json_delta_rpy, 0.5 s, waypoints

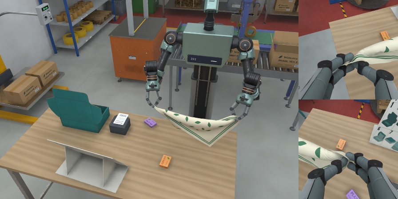R 548 -244 340, 55 19 -82, 34 -94 2, 0, tips 0 -10 145, 12 2 146, -12 4 147. L 548 242 341, 55 -18 -81, -35 -94 -3, 0, tips 0 15 144, 12 3 146, -12 7 144. Base. Camera 1653 99 1297, -74 -25 -62, -29 96 -4

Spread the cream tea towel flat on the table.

{"right": {"position": {"x": -2.2, "y": 1.6, "z": 1.5}, "rotation": {"roll": -0.1, "pitch": -0.2, "yaw": 0.0}, "thumb": {"thumb_x": 0.0, "thumb_y": 11.7, "thumb_z": -5.5}, "index": {"index_x": 0.0, "index_y": -7.4, "index_z": -3.6}, "middle": {"middle_x": 0.0, "middle_y": -9.0, "middle_z": -4.3}}, "left": {"position": {"x": -2.1, "y": 1.5, "z": 0.9}, "rotation": {"roll": -0.1, "pitch": -0.2, "yaw": 0.0}, "thumb": {"thumb_x": 0.0, "thumb_y": -5.5, "thumb_z": -2.0}, "index": {"index_x": 0.0, "index_y": 5.2, "index_z": -3.6}, "middle": {"middle_x": 0.0, "middle_y": 1.6, "middle_z": -1.4}}, "base": {"forward": 0.3, "left": -0.3, "turn_left": 0.0}}
